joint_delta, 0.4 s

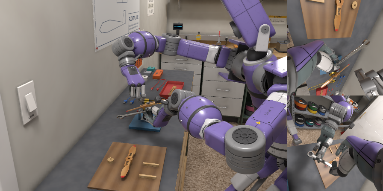R joints 129 27 -95 71 132 -80 -68, 532 -46 204, 1 -3 -100, -34 94 -3, 12, tips 17 28 106, 17 66 108, 7 44 74, -10 40 66. L joints 95 42 -77 123 -122 49 14, 488 -59 148, 40 -92 -4, -7 -8 99, 0, tips 16 -40 124, 24 -54 125, 6 -52 124, -10 -38 58. Torso joints 418. Base. Camera 623 916 583, -11 -93 -35, -99 12 1

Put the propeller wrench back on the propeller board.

R465482503485483506468499t500501500i500499500m500500500r500500500 L498499502503491505508500t502475489i497512495m499511494r500500500 B500500500
